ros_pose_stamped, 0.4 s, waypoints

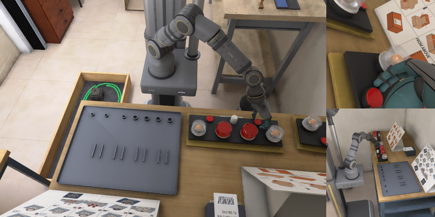R 373 443 925, 0 0 -100, 82 57 0, 37, tips 12 14 105, 20 63 105, 6 64 106. Base. Camera 871 110 1735, -55 -8 -83, -10 99 -3
pose: {position: {x: 0.3733, y: 0.4426, z: 0.9250}, orientation: {x: -0.463, y: -0.887, z: -0.001, w: 0.002}}
gripper: {position: 0.0367}
thumb: {thumb_x: 0.0124, thumb_y: 0.0145, thumb_z: 0.1048}
index: {index_x: 0.0201, index_y: 0.0635, index_z: 0.1055}
middle: {middle_x: 0.0060, middle_y: 0.0641, middle_z: 0.1056}
base: {forward: 0.0000, left: 0.0000, turn_left: 0.000}

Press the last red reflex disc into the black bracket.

pose: {position: {x: 0.3736, y: 0.4426, z: 0.9372}, orientation: {x: -0.463, y: -0.887, z: 0.002, w: -0.002}}
gripper: {position: 0.0162}
thumb: {thumb_x: 0.0125, thumb_y: 0.0275, thumb_z: 0.1048}
index: {index_x: 0.0201, index_y: 0.0515, index_z: 0.1055}
middle: {middle_x: 0.0053, middle_y: 0.0521, middle_z: 0.1056}
base: {forward: 0.0000, left: 0.0001, turn_left: 0.000}
